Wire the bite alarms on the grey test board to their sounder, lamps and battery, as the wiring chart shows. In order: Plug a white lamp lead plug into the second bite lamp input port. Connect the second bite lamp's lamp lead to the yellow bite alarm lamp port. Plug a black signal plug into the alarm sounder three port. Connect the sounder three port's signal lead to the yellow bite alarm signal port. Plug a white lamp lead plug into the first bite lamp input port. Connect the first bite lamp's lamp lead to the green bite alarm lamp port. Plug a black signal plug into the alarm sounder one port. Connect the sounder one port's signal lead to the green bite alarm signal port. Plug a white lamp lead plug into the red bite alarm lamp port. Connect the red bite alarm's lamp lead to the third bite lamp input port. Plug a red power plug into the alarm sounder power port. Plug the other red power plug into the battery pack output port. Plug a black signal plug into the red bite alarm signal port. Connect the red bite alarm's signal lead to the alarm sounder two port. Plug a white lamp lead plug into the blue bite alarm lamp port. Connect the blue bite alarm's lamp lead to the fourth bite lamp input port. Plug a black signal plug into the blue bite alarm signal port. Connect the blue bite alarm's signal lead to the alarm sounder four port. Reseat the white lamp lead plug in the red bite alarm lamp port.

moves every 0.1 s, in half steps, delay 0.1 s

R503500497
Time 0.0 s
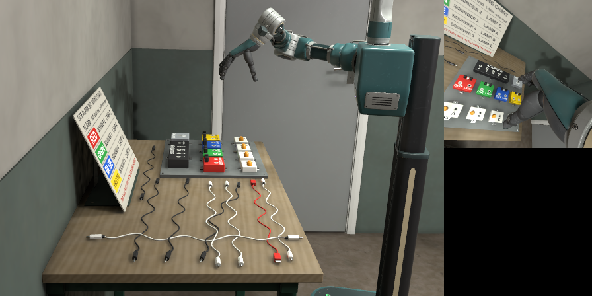C517 R518573711500600500402501520096t515488623i521606624m504606625r487607622l472604602e569551780

R503494497
R501484499e501486501
R500468497e500470500
R501454496e500458500
R503450497e500456500
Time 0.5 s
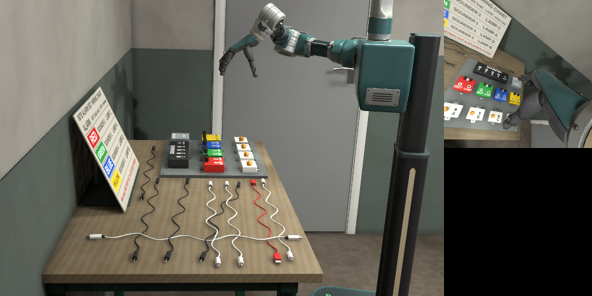C517 R518568711501600499402501520096t515488623i521606624m504606625r487607622l472604602e569547780

R503452497e501456501
R501460499e501462501
R501466499e500468500
R503460497e500464500
R501462496e500464500
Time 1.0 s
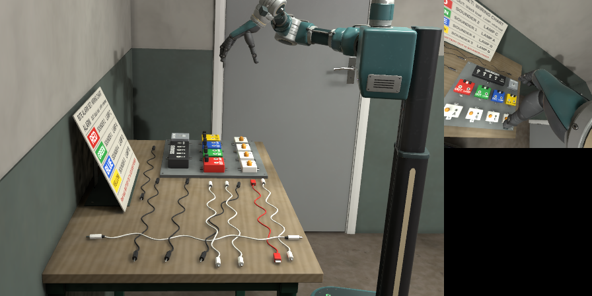C517 R518556712501600499402501520096t515488623i521606624m504606625r487607622l472604602e569536780

R501464496e500464500
R503460497e500462500
R503462497e501460501
R503474497e501468504
R501488499
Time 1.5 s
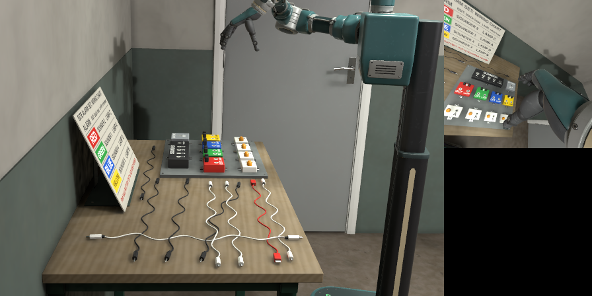C517 R518545711501600500402501520096t515488623i521606624m504606625r487607622l472604602e569523780

hold
hold
hold
hold
hold
B502505504
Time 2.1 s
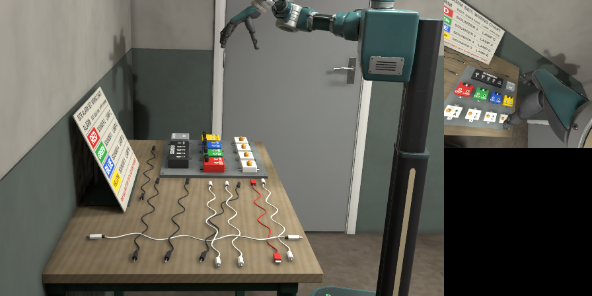C517 R518545712501600499402501520096t515488623i521606624m504606625r487607622l472604602e569523780

B507513510
B512523518
B516532525
B519541532
R503498494 B521548537
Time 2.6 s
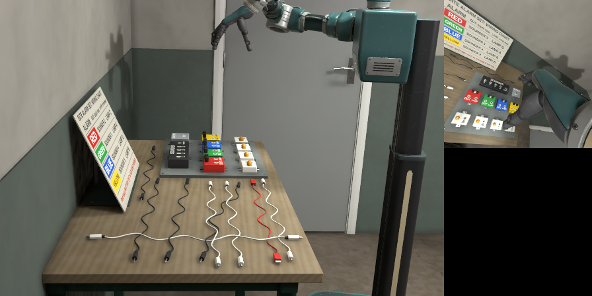C517 R509545694501600499401501514096t515488623i521606624m504606625r487607622l472604602e558523768

B524553541
B526557544
B527559546
B527561547
B527560547
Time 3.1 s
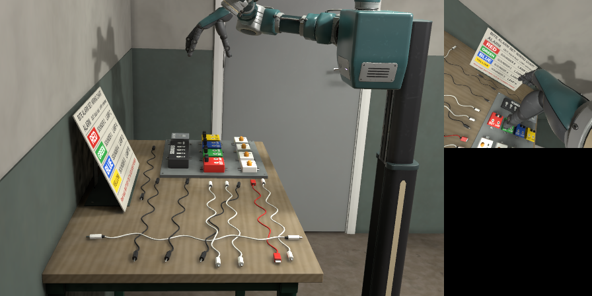C517 R490545637501600500400501495096t515488623i521606624m504606625r487607622l472604602e523523716

B526558545
B524555543
B522550539
B520543534
B517536528
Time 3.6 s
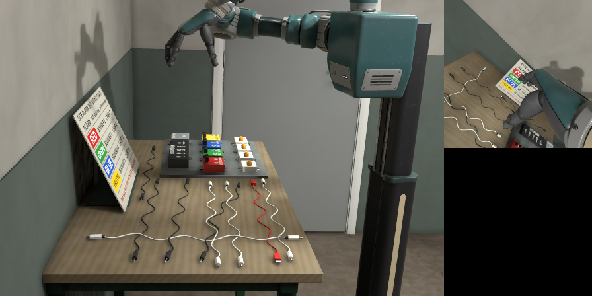C517 R482545591501600500402501481096t515488623i521606624m504606625r487607622l472604602e505523678

B514528521
B509518515
B505509508
hold
hold
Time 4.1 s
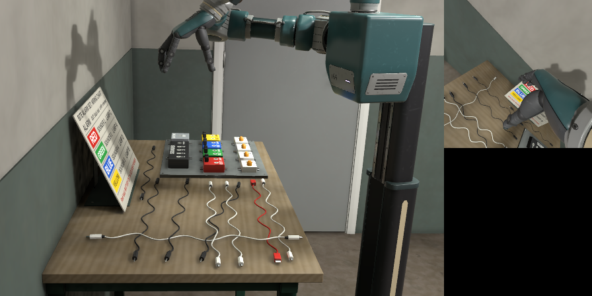C517 R481545571501600500403501475096t515488623i521606624m504606625r487607622l472604602e498523656

hold
hold
hold
hold
hold
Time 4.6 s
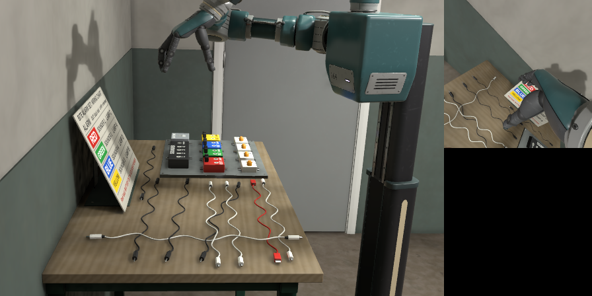C517 R481545572501600500403501475096t515488623i521606624m504606625r487607622l472604602e498523656

hold
hold
Rm500498500
Ri498500500m500481499r500489501l500498501
Ri496500500m500456485r500458494l502476507
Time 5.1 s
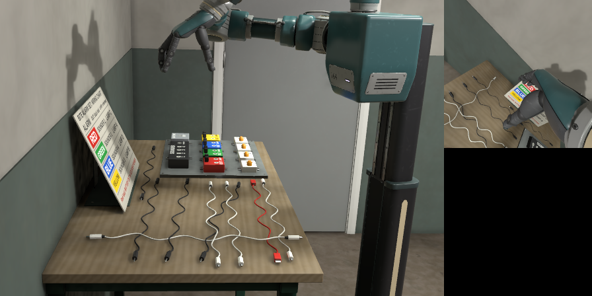C517 R481545572501600500403501475096t515488623i521606624m504601625r488604622l472604603e497523656

Ri495500500m502445462r502437467l506446496
Rm502459456r503450448l507439468
Ri498500500m502483469l505462455
Rl501489465
Rm500499494l500500486
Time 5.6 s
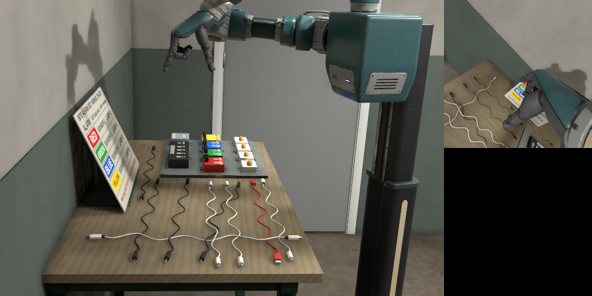C517 R481545572501600500403501475071t515488623i516605624m506544579r490540572l479537570e497523656

Rm500500496r500500495l501500495
R503500497l501501497
R507504496500498497500r500501497l500501497
R513510493499496493500l500501499
R516514490496494490500e501504504
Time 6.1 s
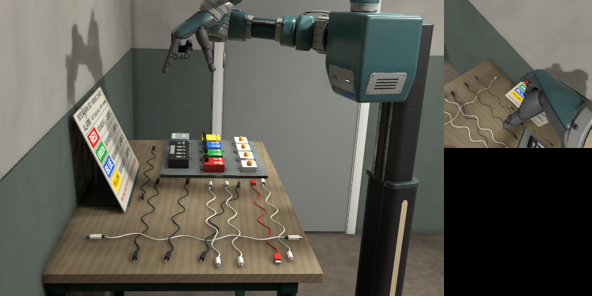C517 R482546571503600499404503473072t515488623i515606624m506544575r490540566l479539560e497524656

R521520487494492486500e503502511
R530526485493490482500e501510510
R537528480492490477500
R543532478489488472500
R550534476486488466500e503510514
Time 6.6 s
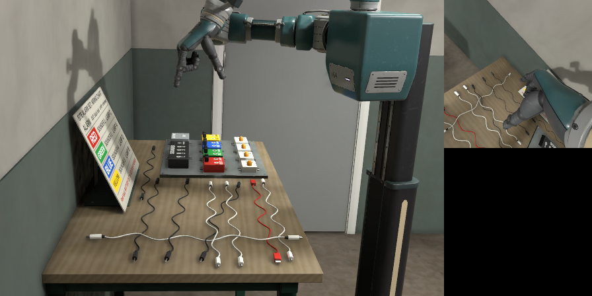C517 R489553567520598494408516465072t515488623i515606624m506544575r490540566l479539560e498526657

R557530475483490463500e504498521
R564524473482490459500
R569520473479492453500e504520516
R571514472476494448500e507510524
R571502472473498445500e507516521
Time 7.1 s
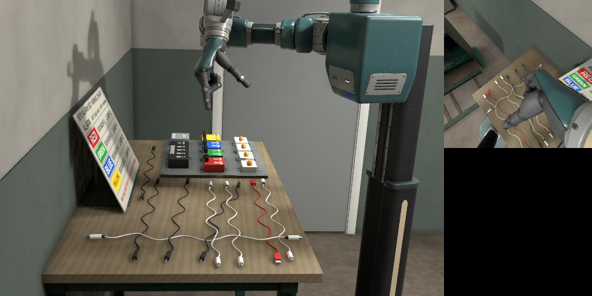C517 R507559559556581481423542452072t515488623i515606624m506544575r490541566l479539560e498530660

R567492471472504440500e507524521
R558482471471510436500e508526523
R545470469469516432500e510522524
R530462470471522428500e511526525
R507458470472528426500e511524523
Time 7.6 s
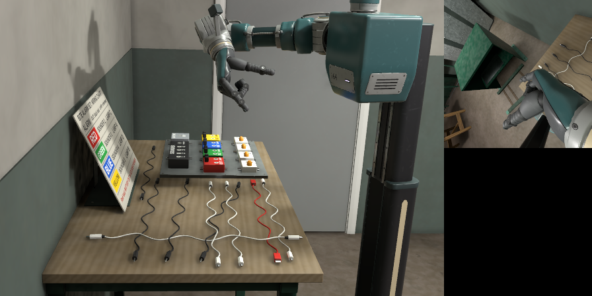C517 R523553550587528459451565442072t515488623i515606624m506544575r490541566l479539560e500535666

R483458472475536426500e513526524
R458464474478544424500e514528526
R435476480482550422500e515528527
R412496488488556422500e517528526
R394520498496560422500e518528527
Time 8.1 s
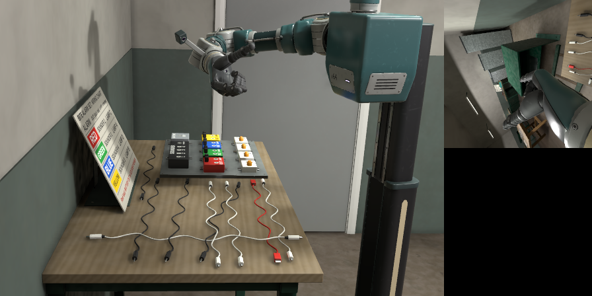C517 R508541543551456426481578440072t515488623i515606624m506544575r490541566l479539560e505543674

R381550511502564422500e518524527
R378578525506568424500e518522527
R380606541516570425500
R388630558524570428500
R402648575530570431500e514516517
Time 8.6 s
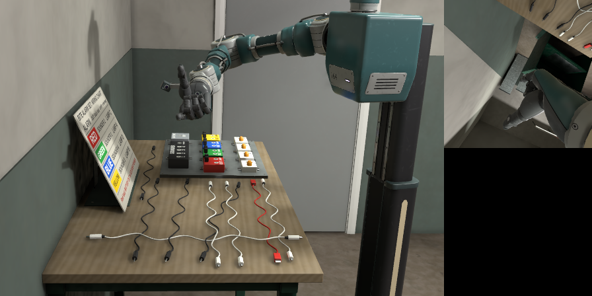C517 R474561550471454416503587451072t515488623i515606624m506544575r490541566l479539560e508547679

R419658589536568434500e511516511
R442660600543566438500e504506504
R464650606548560441500e499502496
R485636607550554445500e496502493
R504616606550546448500e493500487
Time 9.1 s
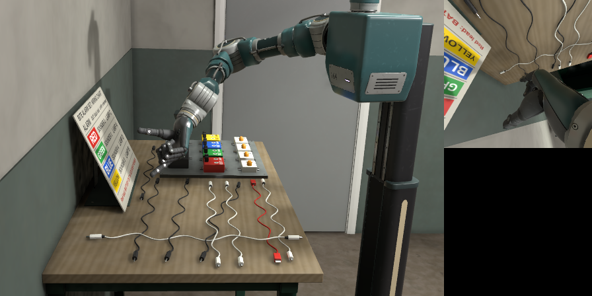C517 R455606579417516447534590474072t515488623i515606624m506544575r490541566l479539560e511551681

R519592602551540449500e490498484
R534572596550534451500e487496479
R545554588548528452500e489498480
R551536579545524452500
R555520570541520453500
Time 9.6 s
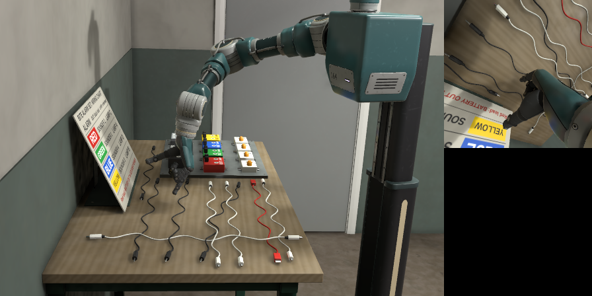C517 R464630608427569495569572496072t515488623i515606624m506544575r490541566l479539560e509550678

R556506560538514456500
R556496551536512456500
R554486545531510458500
R548480537527508462500
R544476530524506465500
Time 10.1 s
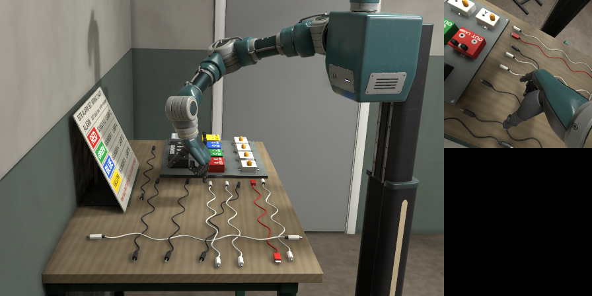C517 R481631625463589528593538505072t515488623i515606624m506544575r490541566l479539560e507550674

R540474523521504468500
R532472519517502472500
R527474516514502475500
R523476511511502477500e494492491
R518480507509502483500
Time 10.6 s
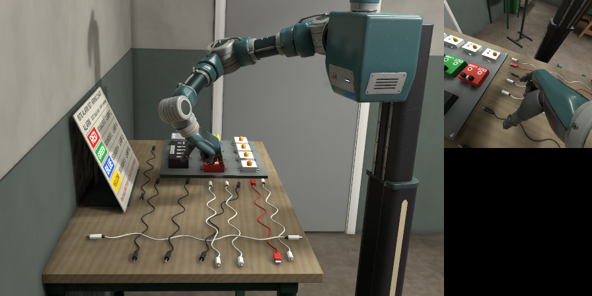C517 R491624632489590543599509506072t515488623i515606624m506544575r490541566l479539560e505550671

R514484506507500487500
R510490504506500492500
hold
R504498499
R503498497500500500500
hold
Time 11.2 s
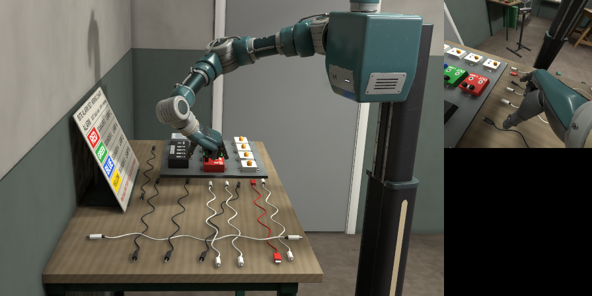C517 R494621633497588547600500505072t515488623i515606624m506544575r490541566l479539560e504549670

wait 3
R504498499
R506498497
hold
hold
R503526500t500501500i500499500e496498490
R503552500t500507502i500493502e493506479
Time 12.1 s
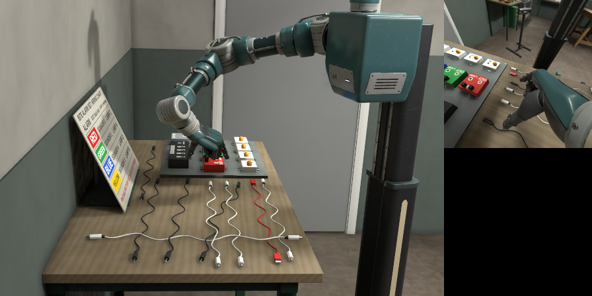C517 R494621633497588547600500505072t515488623i515606624m506544575r490541566l479539560e504549670

R501548499t500512501i500489501e497512483
R503530500t500514500i500485498
R503514500t500511497i500488494
Rt500509492i500489487
Rt500511485i500489485
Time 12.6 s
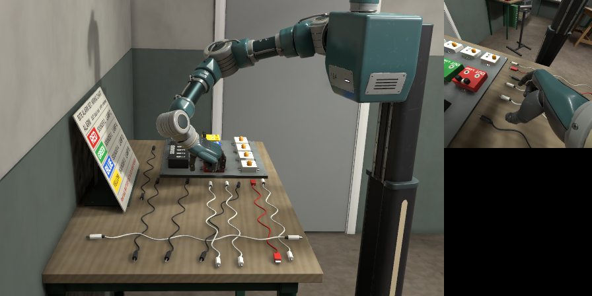C517 R494631633497588547600500505047t515503624i516588623m506544575r490541566l479539560e504551667

Rt501510485i501489489
Rt501511490i501490495
Rt501511496i501491499
Rt501510499i501495500
Rt501509499i501495500
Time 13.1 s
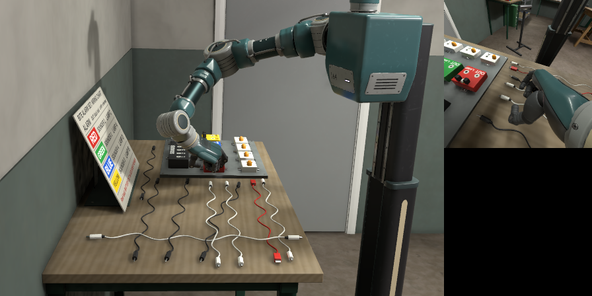C517 R494631633497588547600500505019t517522607i517570608m506544575r490541566l479539560e504551667

Rt500504500i500499500
Rt500501498i501492497m500500498r500500498l500500498
Rt500496500i500497500m501500500r500500499l500500499
Rt500501500m500500501
Rt500504499i500497499m500500501
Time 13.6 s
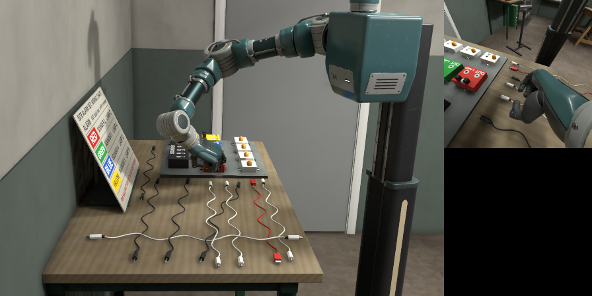C517 R494631633497588547600500505012t517526606i518563607m507544574r490540565l479539559e504551667

R504504501t500499500i500500501r500500501l500500501
R507516513t500501500i500499500
R510530527i499502501
R511544534i500501500
R510552533500502500500
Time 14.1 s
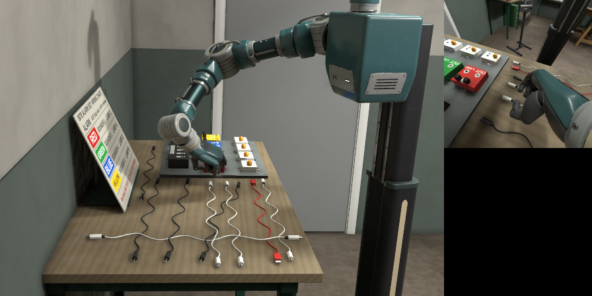C517 R495635636497588547600500505009t517529606i518563608m506543574r490540566l479539560e505552668

R507548521
R504536510500500500500
hold
R501504499
R501498499
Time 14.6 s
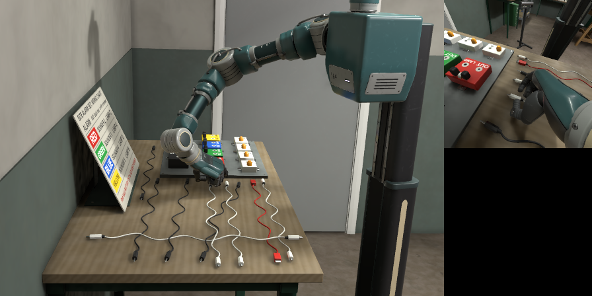C517 R496646642498588547600499505009t517529606i518564608m506544574r490540566l479539560e507558669

hold
R501500499
R501504499
R504508499
R504510499
R501510499
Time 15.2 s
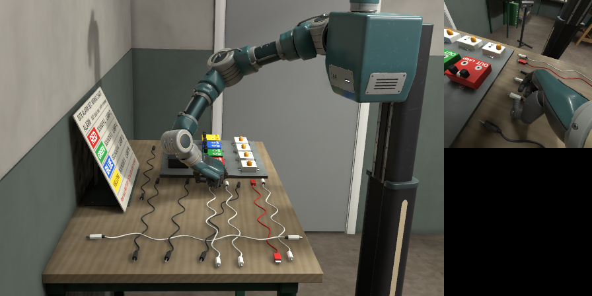C517 R497647642498588547600500505009t517529606i518564608m506544574r490540566l479539560e507558668

R501510499
R503510500
R503510500
R501510499
R503510497
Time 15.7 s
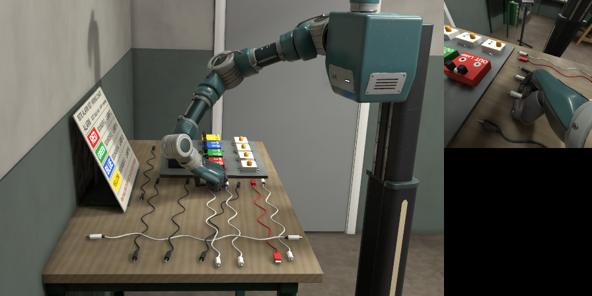C517 R496650642498588547600500505009t517529606i518564608m506544574r490540566l479539560e507560667

R501498499t500500501
hold
hold
R504500499
hold
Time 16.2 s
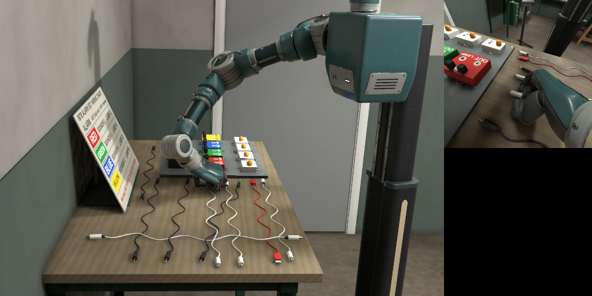C517 R496650642498588547600500505009t518530606i518564608m506544574r490540566l479539560e507560667

hold
R503500497
R503502497t500503500i500497500
Rt499505500i500495500
Rt499505500
Ri500495500
Ri501495500
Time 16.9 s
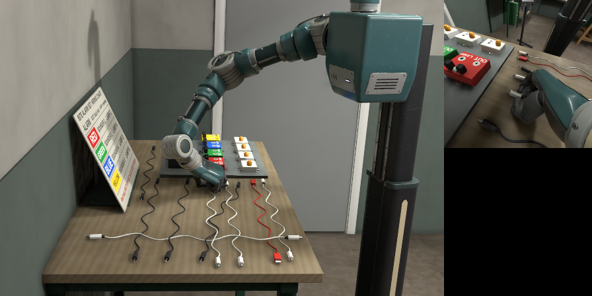C517 R496650642498588547600500505003t518534606i518560608m506543574r490540566l479539560e507560667

Rt500502500i500500501
Rt500499499i500499499r500500499
Rt500502498i500497498m500500497r500500497l500500498
Rt500504497i501495497l501500497
Rt500504498m500500497r500500497
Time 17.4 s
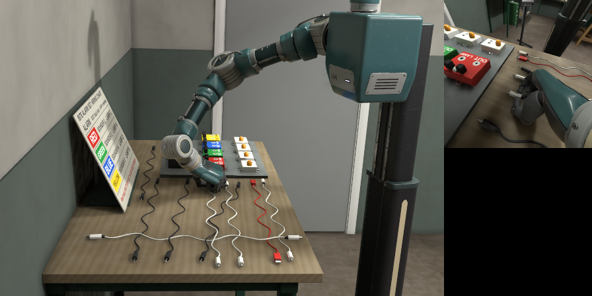C517 R496650642498588547600500505001t518534605i519557607m506544573r490540564l479539559e507561667

Rt500504499i501496499m500500497r500500497l501501497
Rt500502500i500498500m500500497
Rm500500497r500500497l500500498
R501498499t500503499i500497499m500500497l500500498
R501486499m500500497r500501497l500500498
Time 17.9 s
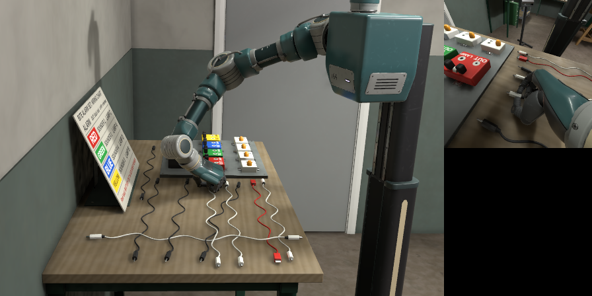C517 R496650642498588547600500505001t518535606i519557607m506544568r491540560l479540554e507561667

R501468499499504501500m500500497l500501498
R503450500497508500500t500501499i500498499m500501498r499501499
R503438500494510500500m500501500r499501500
R501424496492518500500m500500501l500500501
R501414493489526500500m500500502r500500501e510454550
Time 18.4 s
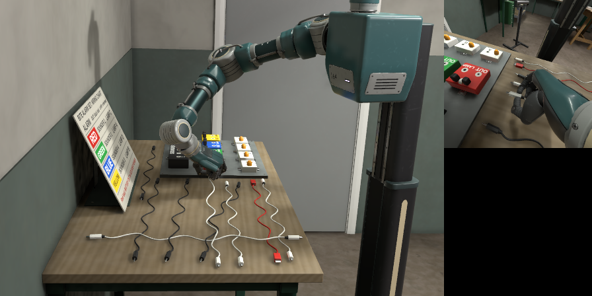C517 R496639641500590544600500498001t518535606i518557608m506544565r490542558l479541553e508556672

R501408484484532501500t500502500i500497499m500500501e514454551
R503408477480538503500t501503499i501496498e521458555
R503408472477544506500m500500498r500501498l500501499
R502408467476548507500t501504498i501495498l500501498
R503406463476552510500t500505498m500501498r500501498
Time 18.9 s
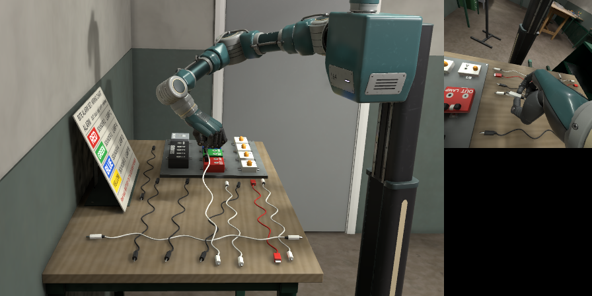C517 R497614635509596525593501464001t518534606i519557607m507544565r490542558l478541553e512544687

R504408459474556514500i501495497m500501498r500501498
R506408458476558518500t500507497i501494497e549464558
R506410458477558520500l500500499e552464555
R504410456479558521500
R504412456482558524500
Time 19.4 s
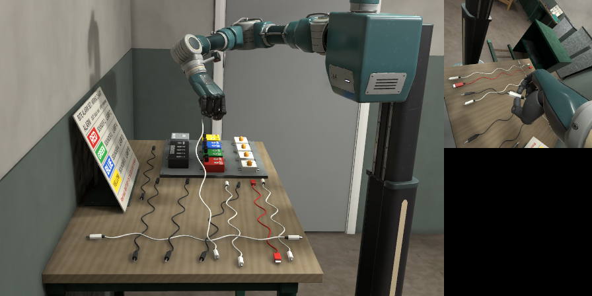C517 R497586622497600499557501418001t518535606i519556608m507545563r490543556l478542551e528533705

R504410453484556527500
R506408452487556530500
R504406451493558530500
R504406448494558528500
R499408442496556530500t501504498i501496498e463460472
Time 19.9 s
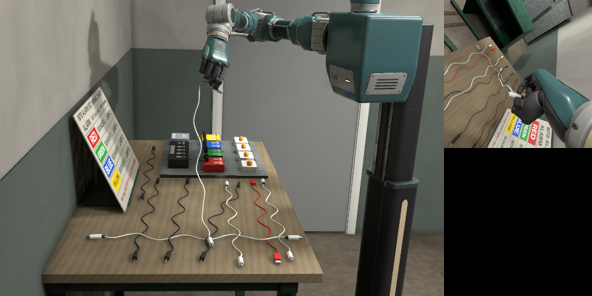C517 R496563611471596498512502401001t518535606i519556608m507545563r490543556l478542551e533528709

R495412441501556530500t501503499i500497499m500499501r500500501l501500501e435452446
R495416441504556530500m500499502r500499502e418442415
R497422443506556528500t501504499i501496498
R503438455510556527500t501505498i501495497r499500500
R503458472513554527500m500501499
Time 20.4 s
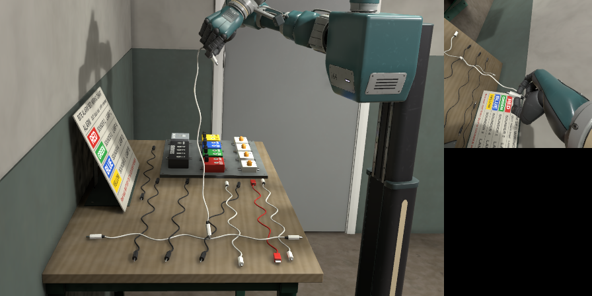C517 R493540596451584522460500408001t518535606i519556608m507544565r490542557l478542552e515513691

R480488514513546521500t501506497i501494497r500501499
R455518556511536514500l500500499
R443534585508526509500i501495497m500500499e524528558
R446536590507516507500i501494497r500500499
R452534590506512506500
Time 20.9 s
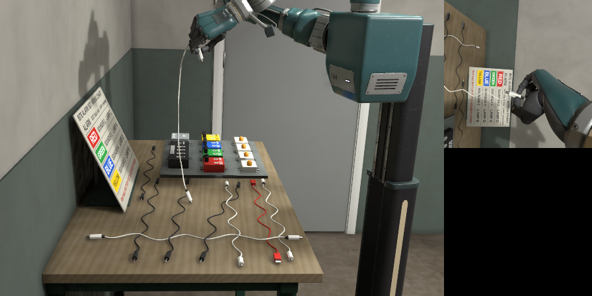C517 R483541608451574546431500427001t518535606i519556608m507545563r490543557l478542551e511508682

R459534589504510504500i501495497
R464534592504508504500t500503499i500497498
R471534596504508504500m500500502r500500501l501500501
R477534599503508503500t500502499m500499503r500499502l501499502
R481534600503508503500
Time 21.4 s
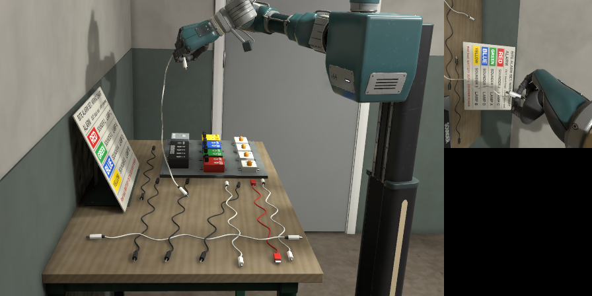C517 R473551635453570554425500434001t518535606i518557608m507545564r490543557l478542551e526520704

R488536602503508503500r500499502l500499502
R495538600504508504500
R502540599504508504500
R508542596503508503500
R514548593504510504500
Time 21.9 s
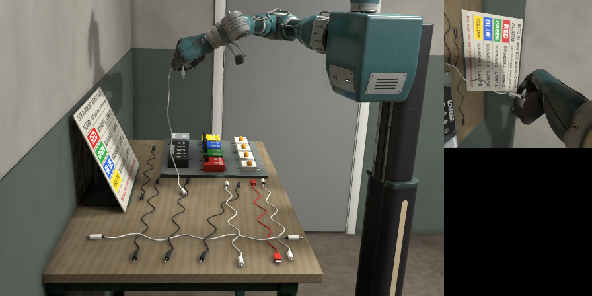C517 R471561664455567559420500440001t518534606i519556608m507544566r490542559l478540554e551527719

R519554591506512503500
R528562582506514503500
R537570571507516504500
R546576558508516506500
R555578550508516506500
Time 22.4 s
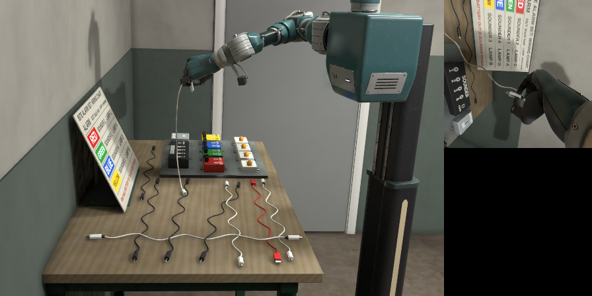C517 R478578687461562569413501451001t518534606i519556608m507544566r490542559l478540554e572528723

R565578543507516504500
R569576538506514503500t501504499i501496498
R572576533506514503500t501505498r500501499l501501499
R573576529507514501500i501495498m500501499r500501498e501508501
R575576524507514501500t501506498i501494497m500501498l500501498e472500497
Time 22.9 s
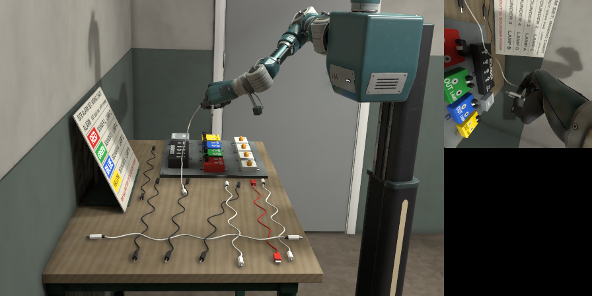C517 R497600699469556577407500463000t519535606i519556608m507544566r490542559l479541553e578526724

R573576523507514501500t500506497r500501498e442496496
R573582520507512501500m500500498e424510488
R571580520506512503500e419530487
R564570516504512501500
R554556512504510499500
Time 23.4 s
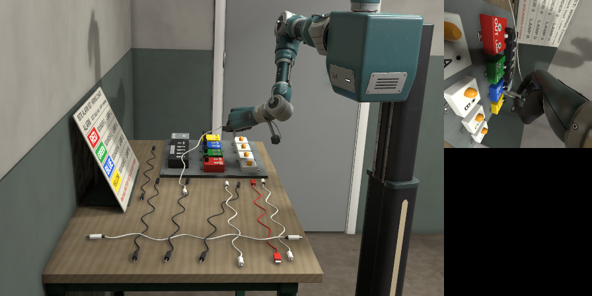C517 R519622706477550583403499474001t518535606i519556608m507545563r490543556l478541551e560531721

R542542506e468532487
R531528503501504499500e486526491
R517514500t501505498e499512496
Rt501503499i501497498
Rt500502499m500500502r500499501l501500501
